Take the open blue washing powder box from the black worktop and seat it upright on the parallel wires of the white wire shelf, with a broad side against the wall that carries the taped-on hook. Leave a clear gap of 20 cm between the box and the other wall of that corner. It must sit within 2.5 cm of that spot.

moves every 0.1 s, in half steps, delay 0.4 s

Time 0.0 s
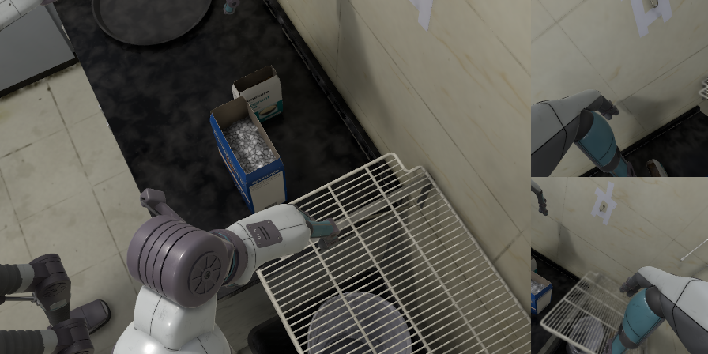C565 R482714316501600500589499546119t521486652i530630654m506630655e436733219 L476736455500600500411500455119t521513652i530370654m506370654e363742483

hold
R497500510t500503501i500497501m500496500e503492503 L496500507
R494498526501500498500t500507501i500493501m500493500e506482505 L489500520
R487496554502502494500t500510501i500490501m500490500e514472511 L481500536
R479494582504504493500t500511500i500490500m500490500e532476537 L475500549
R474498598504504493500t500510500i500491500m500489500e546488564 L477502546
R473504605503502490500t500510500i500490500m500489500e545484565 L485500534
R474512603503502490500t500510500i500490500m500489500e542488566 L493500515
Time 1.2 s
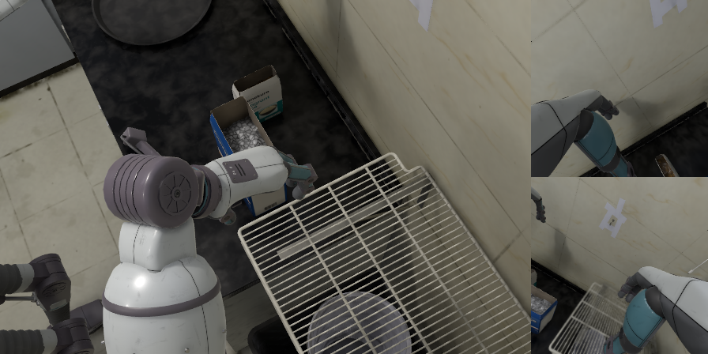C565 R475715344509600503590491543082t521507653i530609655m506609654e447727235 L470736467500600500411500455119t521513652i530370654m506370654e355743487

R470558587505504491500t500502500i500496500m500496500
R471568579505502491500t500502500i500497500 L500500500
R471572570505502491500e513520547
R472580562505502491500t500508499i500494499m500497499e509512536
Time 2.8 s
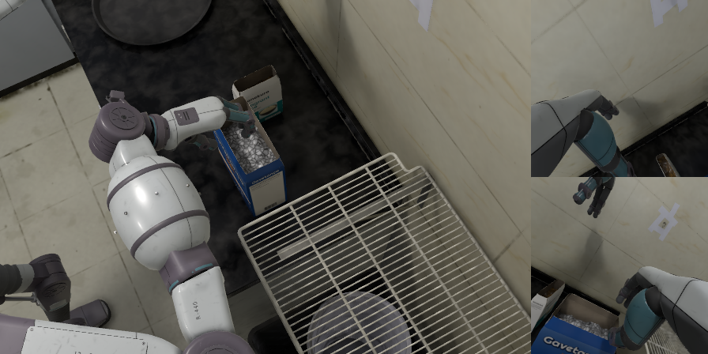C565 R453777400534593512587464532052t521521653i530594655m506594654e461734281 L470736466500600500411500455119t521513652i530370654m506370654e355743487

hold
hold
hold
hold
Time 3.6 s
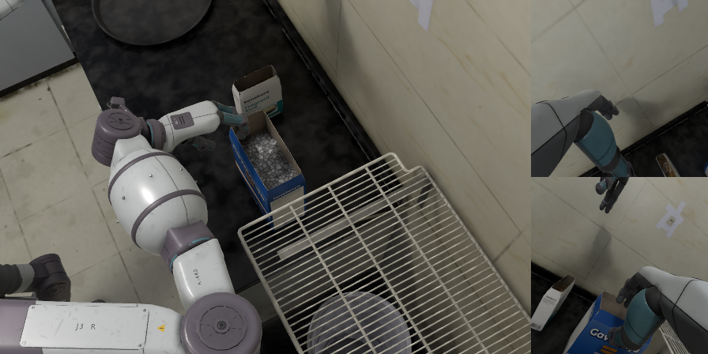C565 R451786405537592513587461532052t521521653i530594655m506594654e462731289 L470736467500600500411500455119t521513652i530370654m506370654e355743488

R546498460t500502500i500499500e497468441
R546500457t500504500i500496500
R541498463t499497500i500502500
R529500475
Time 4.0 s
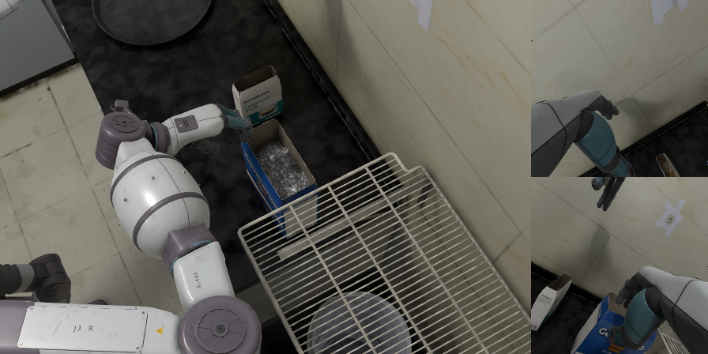C565 R453786402537592513587461531047t522524653i530591655m506593654e462728287 L470736467500600500411500455119t521513652i530370654m506370654e355743488

R517500486
R508500494
hold
hold
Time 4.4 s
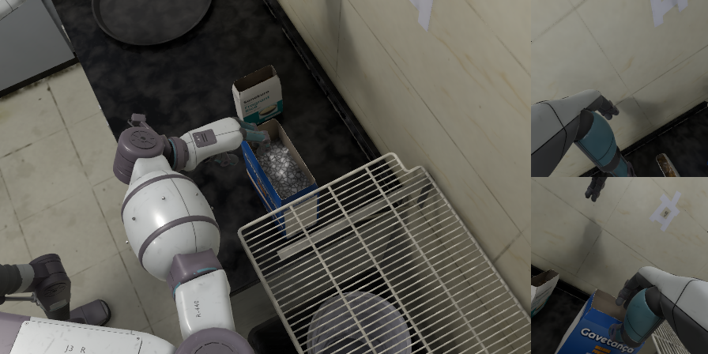C565 R463786394537592513587461532043t521527653i530590654m506591654e461723273 L470736466500600500411500455119t521513652i530370654m506370654e355743488

hold
R512504492t500503500i500497500m500497500
R525510482500498500500t500504500i500496500m500495500
R528530479i500496500e493504474
R521550484t500503500i500496500m500496500e502472501
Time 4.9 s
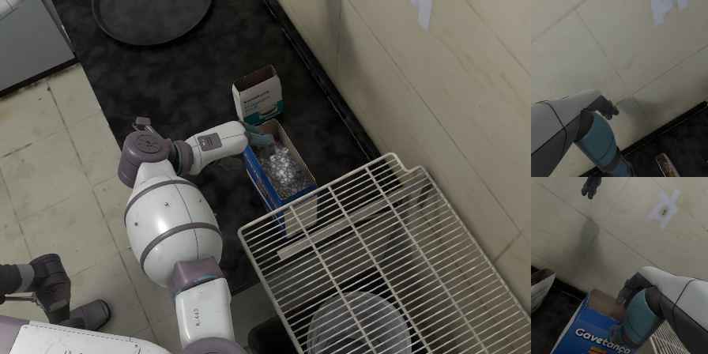C565 R464786393537592513587461532044t521526653i530590654m506591654e460723271 L470736466500600500411500455119t521513652i530370654m506370654e355743487

R512564492t500503500e510420542
R506562499t500499500i501500500m499500500e512384577
R502548501t500506499i500496499m500498499e506402580
R498532499t500501500i500499500m500499500e502438561
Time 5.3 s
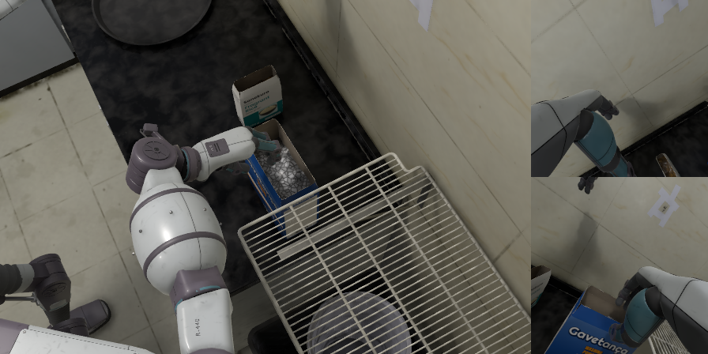C565 R469791390536592513586461532036t521529653i530586654m506586654e460721268 L470736466500600500411500455119t521513652i530370654m506370654e355743488

R500516497t500503500i500499500e500466534
Rt501508498i500495499m500497499
R501500498t500498500i500501500m500501500
Rt499497501i500502501m500501501 L500498500
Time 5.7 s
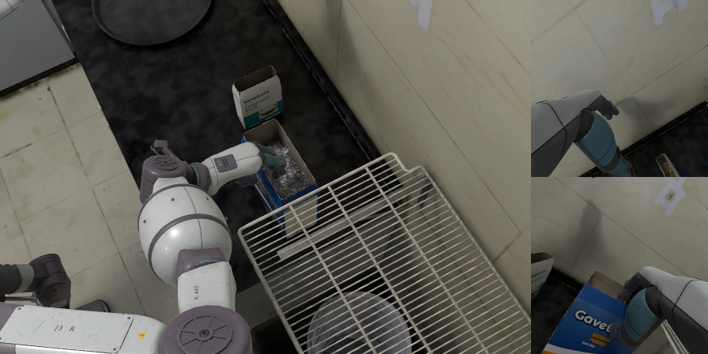C565 R470802389537592514586461532033t522531653i530584654m505584654e461705279 L470736467500600500411500455119t521513652i530370654m506370654e355743487

hold
Rt500499501
R500500500t500502500i500497500m500497500
R499502502t500505500i500494500m500494500
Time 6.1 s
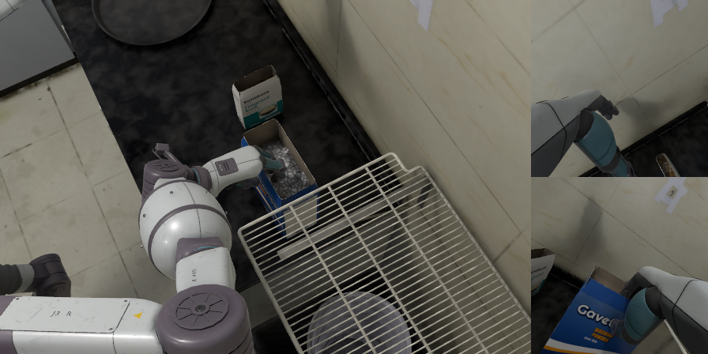C565 R470804389536592514586461532024t522537652i530580653m506582653e461701284 L470736466500600500411500455119t521513652i530370654m506370654e355743488

R499504502t500505500
Rt500504500i500494500m500494500
Rt500504500i500494500m500494500
Rt500504500i500494500m500494500
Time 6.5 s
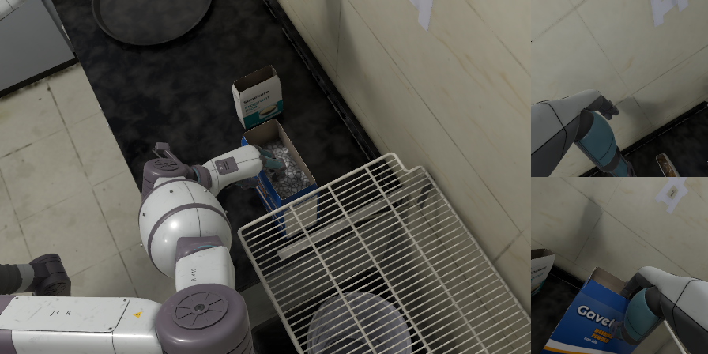C565 R470804389536592513586461532028t521533653i530582655m506582655e461701284 L470736466500600500411500455119t521513652i530370654m506370654e355743487

Rt500504500i500494500m500494500
Rt500499500i500494500m500494500
Rt500499500i500494500m500494500
Rt500502499i500498499m500499499
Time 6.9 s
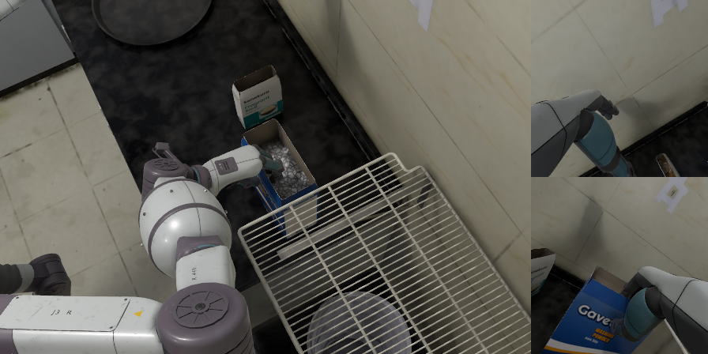C565 R470804389536592513586461532015t521539653i530574655m506574655e461701284 L470736466500600500411500455119t521513652i530370654m506370654e355743487

Rt501511497i500494497m500498498
Rt502519494i499490495m500495497
Rt502526492i499486495m501493497
R502498501t502523492m501493497
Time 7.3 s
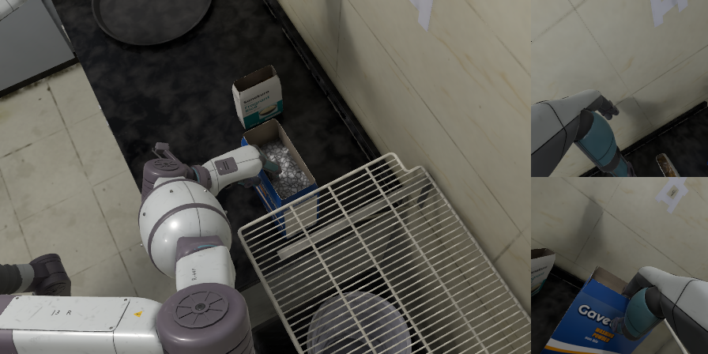C565 R469804389536592513586461532007t521539653i530567655m506567655e461701284 L470736466500600500411500455119t521513652i530370654m506370654e355743488

hold
Ri500489495
hold
R502496501500500497500
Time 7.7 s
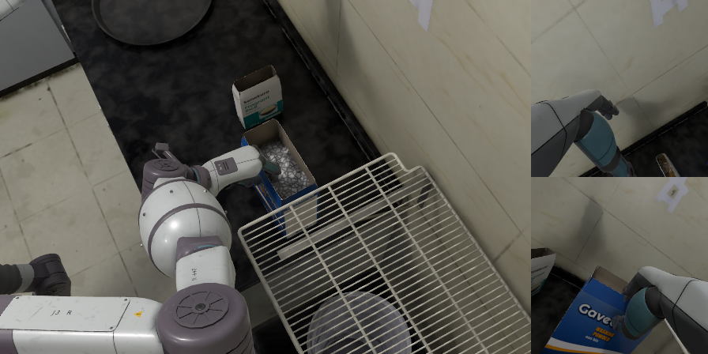C565 R469805389536592513587462532000t521544652i529563653m506566654e461701284 L470736466500600500411500455119t521513652i530370654m506370654e355743488

R499492504
R497486510
R492476519
R488464524
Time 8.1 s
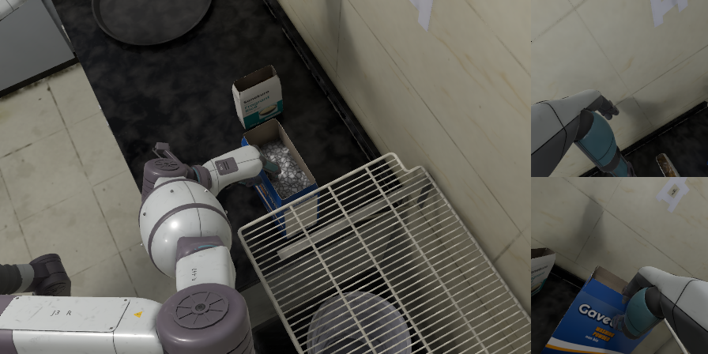C565 R469805389536593513587462532000t522544652i530562653m506566654e461701284 L470736466500600500411500455119t521513652i530370654m506370654e355743488

R487456523
R487448515
R491460505
R496478499504500495500e497486500
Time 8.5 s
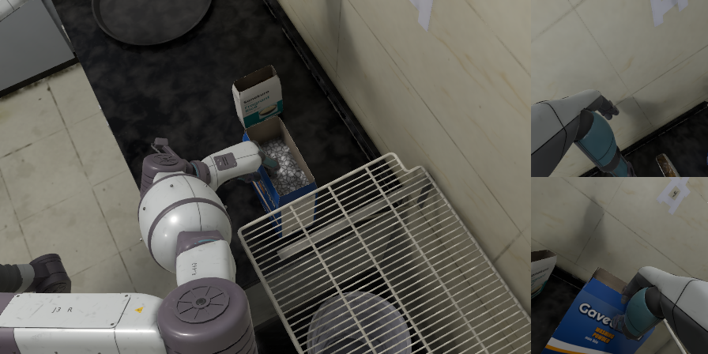C565 R469803391535593513587462532000t522544653i530563653m506565653e461700286 L471736466500600500411500455119t521513652i530370654m506370654e355743488

hold
Rt505523492m500491496
hold
R497482500
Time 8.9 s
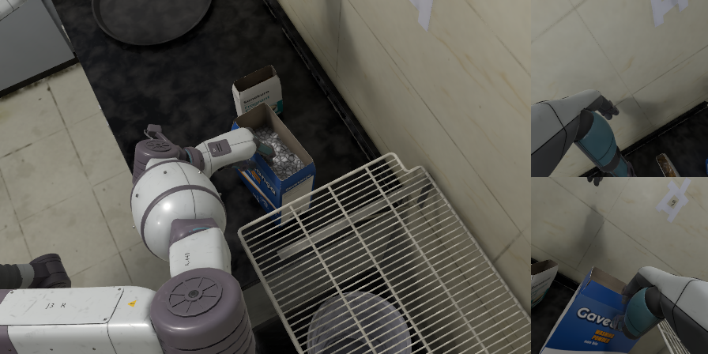C565 R467796394536593513587462533001t520544653i530563653m506567655e461695287 L470736467500600500411500455119t521513652i530370654m506370654e355743487

R503464503
R511440506503502497500
R518414510503504497500
R524392515
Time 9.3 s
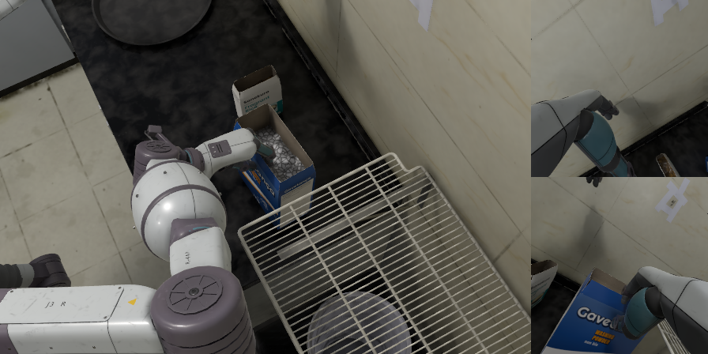C565 R467796394536592513587462533001t521543653i530563653m506566655e461695288 L470736467500600500411500455119t521513652i530370654m506370654e355743487

R526384516503504497500e480428481 L497498500
R526384516
R526384516503504497500
R527382514502504494500
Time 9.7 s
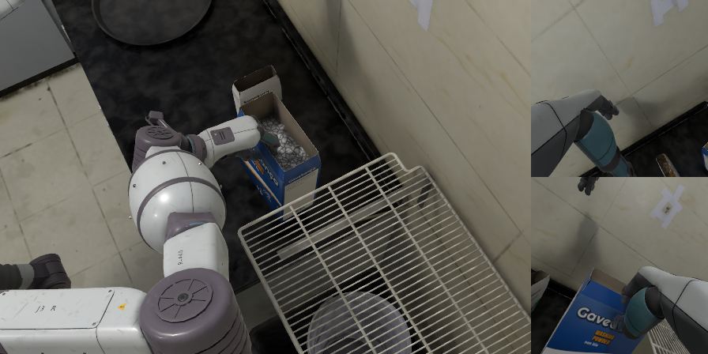C565 R471783396536592512587462531001t521543653i530562653m506566655e459689285 L471736467500600500411500455119t521513652i530370654m506370654e355743487

R527384514502504494500e477446494
R532388508503504497500e476450488
R542390496503504497500e476456472
R554406475503504497500t506524491i499490495m501493495e479472457
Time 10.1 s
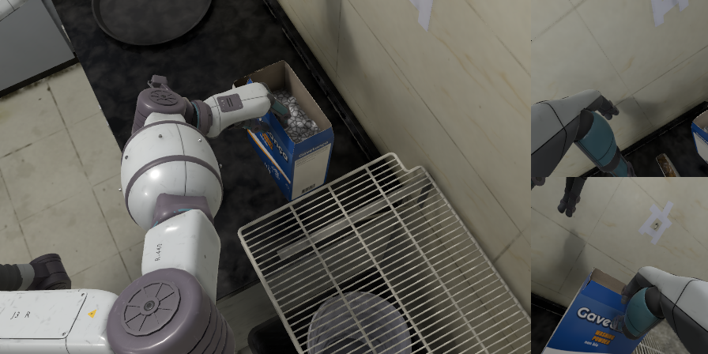C565 R478758400537592512588462529001t521543653i530562653m506566655e454673281 L470736467500600500411500455119t521513652i530370654m506370654e355743488

R565426453e483490439
R574450436504502495500e487508427
R577470423e498542415
R576488418502502494500e500556415
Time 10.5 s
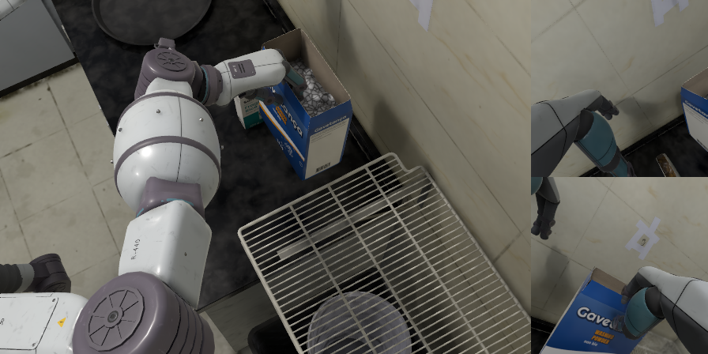C565 R486739400537592510588461526001t521543653i530562653m506566655e450665278 L470736467500600500411500455119t521513652i530370654m506370654e355743487

R574494416e493546421
R572492419e485530428
R569490420504502495500e482526433
R570490418e483528439
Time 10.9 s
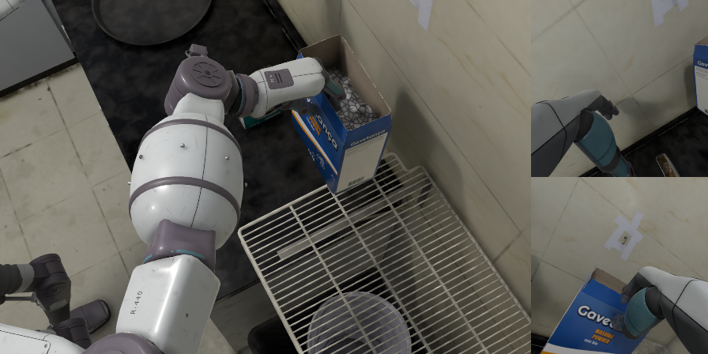C565 R502731387537592510589461525001t522544653i530563653m507566654e448668263 L470736467500600500411500455119t521513652i530370654m506370654e355743487

R570492418e482526443
R572494417502502494500
R573492418
R569494422
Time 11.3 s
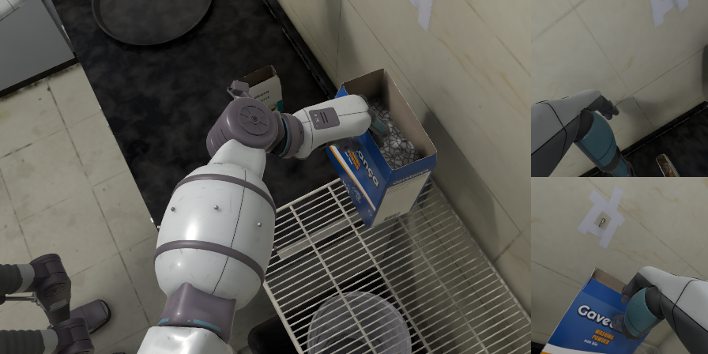C565 R518732369538592510589460523001t522544653i530563653m507566654e446676247 L471736467500600500411500455119t521513652i530370654m506370654e355743487

R562496432
R554500444504502493500e496540473
R547504456505502491500
R541508466505500491500
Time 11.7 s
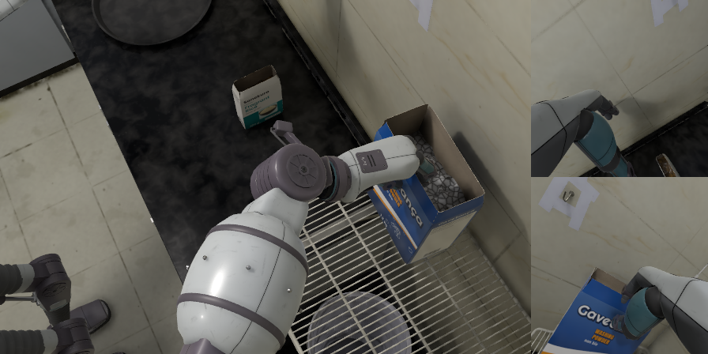C565 R537733350539592510589460522001t521544653i530563653m507566654e442683234 L471736467500600500411500455119t521513652i530370654m506370654e355743487

R531506479505500491500
R522504489503500490500
R516502500503500490500
R511502506505500491500
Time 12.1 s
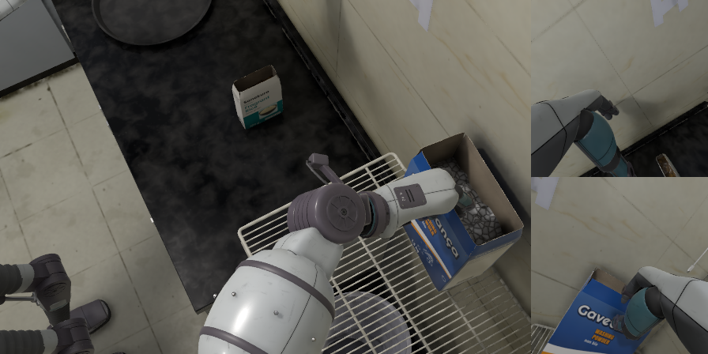C565 R549736340541590511588457521001t521543653i530563653m507566654e441689230 L471736466500600500411500455119t521513652i530370654m506370654e355743487

R506504508505500491500
R505506507t507524492i499490497m500492496
R502506504
R499508502
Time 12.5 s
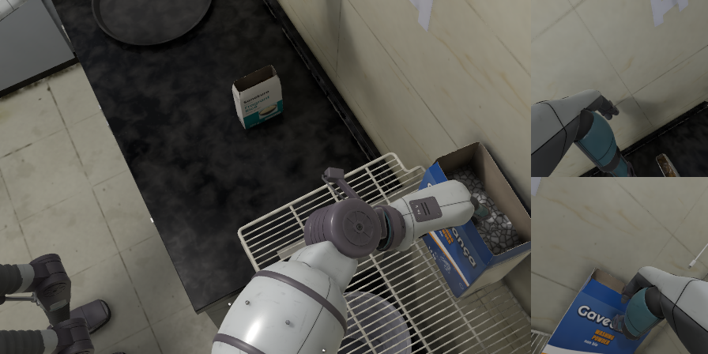C565 R554739339544589512586454521001t521543653i530563653m507566654e442691230 L471736467500600500411500455119t521513652i530370654m506370654e355743487

R500510500
R500504500
hold
R497494500504500495500
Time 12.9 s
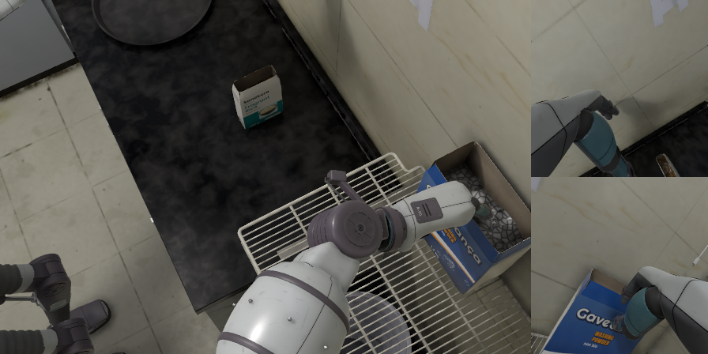C565 R555742340546588513586453520002t521542653i530563653m506566654e443693231 L470736466500600500411500455119t521513652i530370654m506370654e355743487

hold
hold
R499496502
R499500502t508527490m500493496
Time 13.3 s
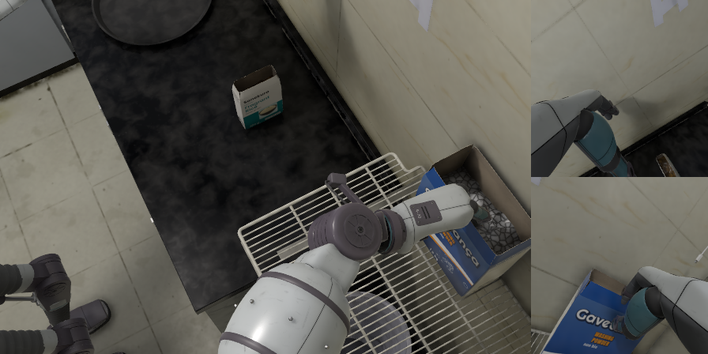C565 R555744340546588513586452520002t521541653i530563653m506566654e443695232 L470736467500600500411500455119t521513652i530370654m506370654e355743487

hold
hold
R500506500500500500500t507520494i499493497m500495497
Rt502507498i500498499m500498499
R500502500t500499500i500501500m501500500
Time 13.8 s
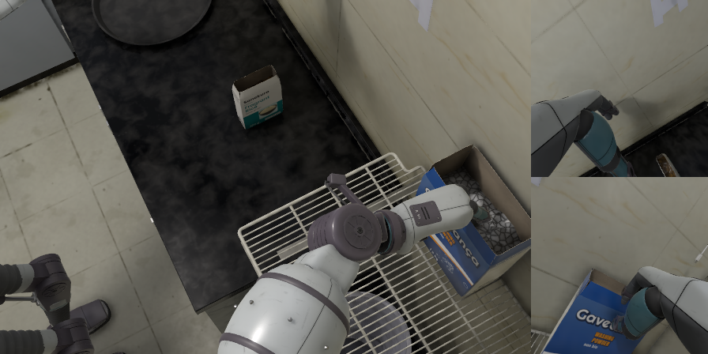C565 R555744340546588514586452520002t520541653i530563653m506566654e443695232 L470736466500600500411500455119t521513652i530370654m506370654e355743487

R498502499t500499500m501500500
R498500499t501499500i500501500m500501500
Ri500501500
R497498497t501497500i500503500m500503500
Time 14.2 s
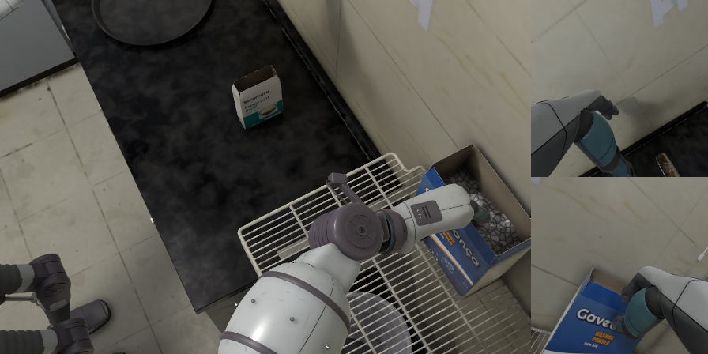C565 R555744340545588513586453521003t520541653i530563653m506567654e444694232 L470736467500600500411500455119t521513652i530370654m506370654e355743487

R496494499t501494500i500511501m500509500
R498480499t501492500i500518501m500514499
R498462499t501492500i500517500m499516499e494482498
R493438499t500491500i500512500m500512500e493472499
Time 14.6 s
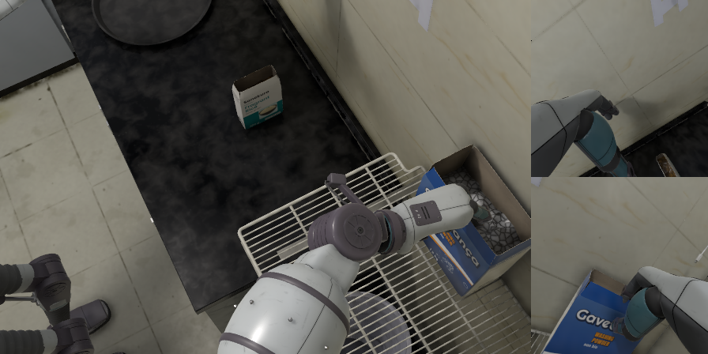C565 R555744340546588514586453520007t520539653i530565654m506568654e443695232 L470736467500600500411500455119t521513652i530370654m506370654e355743487

R481422505t500491500i500509500m500509501e488470493
R450432516t500494500e485472487
R421458526t500498500
R412480528t500501500
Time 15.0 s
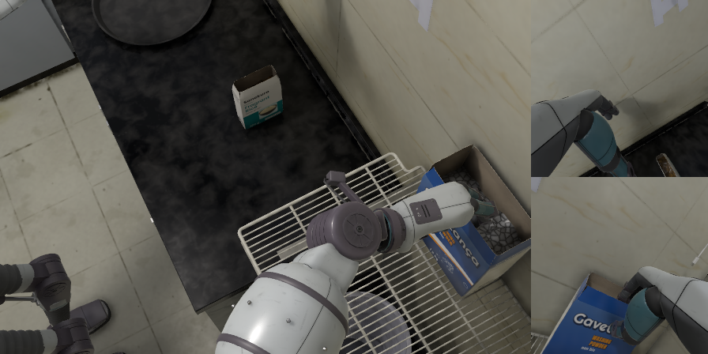C565 R555740340546588514586452520030t521531653i530582654m506582654e443693231 L470736467500600500411500455119t521513652i530370654m506370654e355743487

R420486527i500501500
R442496520
R463498513
R482500506500500500500
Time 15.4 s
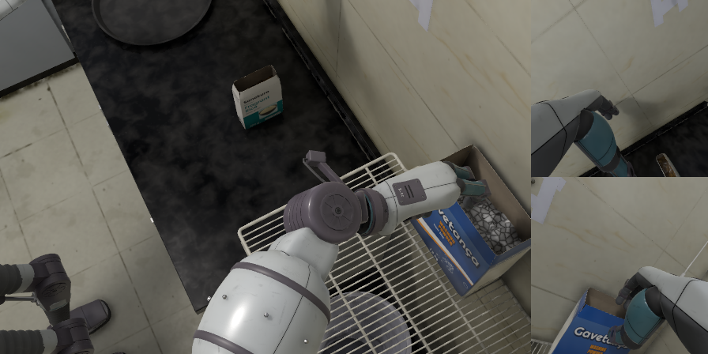C565 R542726343546588514585452520047t521524653i530590654m506591655e439688228 L470736467500600500411500455119t521513652i530370654m506370654e355743487

hold
hold
hold
hold
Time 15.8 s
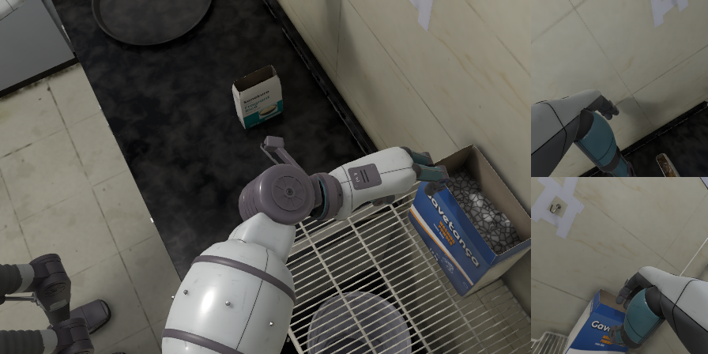C565 R531725347546588514585452520046t521525653i530591654m506591655e439688227 L470736467500600500411500455119t521513652i530370654m506370654e355743487

hold
hold
hold
hold
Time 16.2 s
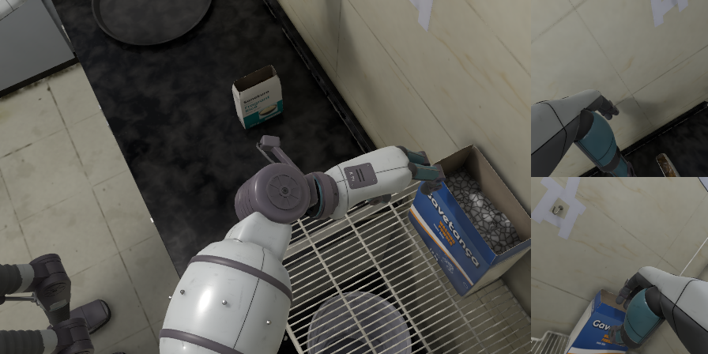C565 R531725347546588514585452520046t521525653i530591654m506591655e439688227 L470736467500600500411500455119t521513652i530370654m506370654e355743487

hold
hold
hold
hold
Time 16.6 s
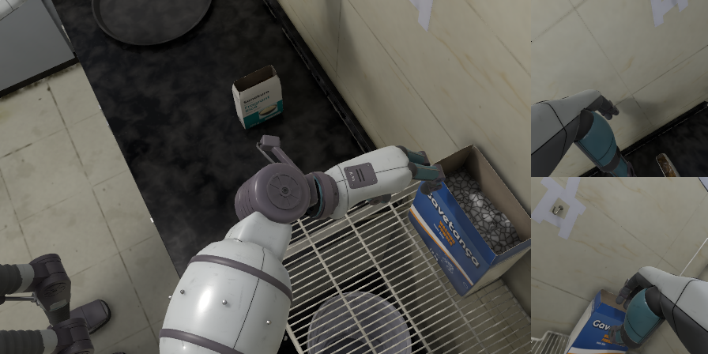C565 R531725347546588514585452520046t521525653i530591654m506591655e439688227 L470736467500600500411500455119t521513652i530370654m506370654e355743487

done
